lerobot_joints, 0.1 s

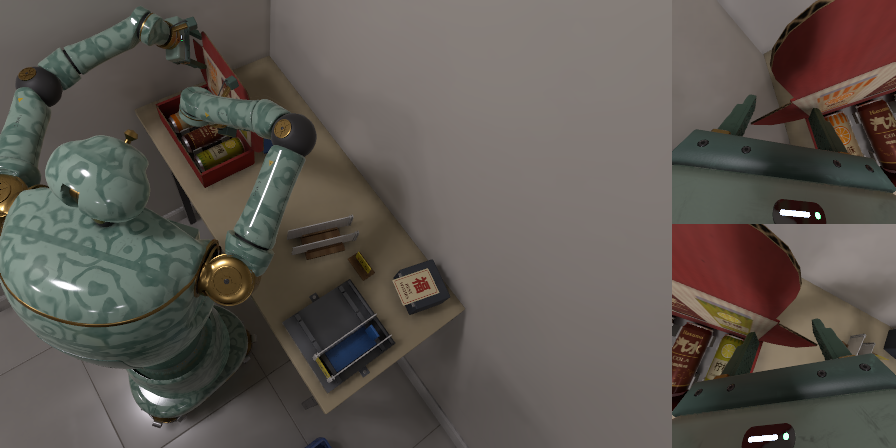R joints 127 11 -119 103 -134 110 54, 527 -116 209, 48 -47 -74, -16 -88 45, 75. L joints 94 25 -78 64 -118 66 -56, 723 116 206, 54 -38 -75, -84 -33 -44, 75. Torso joints 312. Base. Camera -179 -397 1250, 43 -1 -90, 27 -95 14
{"right_j1.pos": 126.8, "right_j2.pos": 10.5, "right_j3.pos": -118.6, "right_j4.pos": 102.8, "right_j5.pos": -134.4, "right_j6.pos": 110.2, "right_j7.pos": 53.7, "right_grip.pos": 68, "left_j1.pos": 94.5, "left_j2.pos": 24.8, "left_j3.pos": -78.3, "left_j4.pos": 63.6, "left_j5.pos": -118.1, "left_j6.pos": 65.9, "left_j7.pos": -55.9, "left_grip.pos": 68, "t1.pos": 312.1, "forward.pos": 0.0, "left.pos": 0.0, "turn_left.pos": 0.0}

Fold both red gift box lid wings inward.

{"right_j1.pos": 125.5, "right_j2.pos": 10.8, "right_j3.pos": -117.7, "right_j4.pos": 102.8, "right_j5.pos": -135.9, "right_j6.pos": 111.0, "right_j7.pos": 59.8, "right_grip.pos": 68, "left_j1.pos": 93.8, "left_j2.pos": 24.9, "left_j3.pos": -77.7, "left_j4.pos": 64.0, "left_j5.pos": -118.9, "left_j6.pos": 66.2, "left_j7.pos": -49.7, "left_grip.pos": 68, "t1.pos": 312.2, "forward.pos": 0.1, "left.pos": 0.0, "turn_left.pos": 0.0}
